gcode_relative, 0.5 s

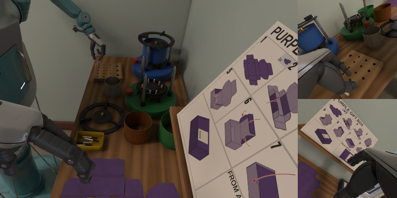R 523 -408 445, 29 0 -96, 96 0 29, 96, tips 15 -12 123, 21 106 124, 4 106 125. L 287 510 92, -4 -29 -95, -99 11 1, 8, tips 15 -31 124, 15 -63 126, 6 -44 74. Base. Camera 654 -555 710, -3 78 -63, 99 12 10

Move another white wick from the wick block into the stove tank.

T2 G91 G1 X0.1 Y-0.2 Z-21.4 A0.3 B-0.1 C-0.1 S7.5
